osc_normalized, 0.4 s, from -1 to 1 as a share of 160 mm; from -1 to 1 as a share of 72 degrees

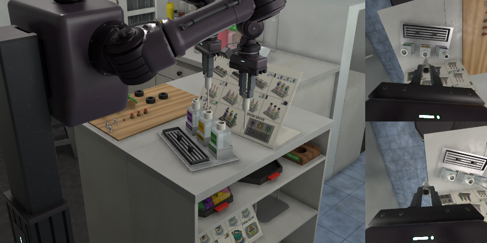R 529 -164 289, 0 0 -100, 2 100 0, 20. L 584 61 286, 2 1 -100, 30 95 1, 21. Base. Camera -432 -965 783, 59 68 -43, 75 -66 -1

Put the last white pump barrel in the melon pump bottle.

[0.000, 0.000, 0.000, 0.000, 0.000, 0.000, 0.99, 0.002, -0.008, -0.052, 0.000, 0.000, 0.000, 1.00, 0.000, 0.000, 0.000]
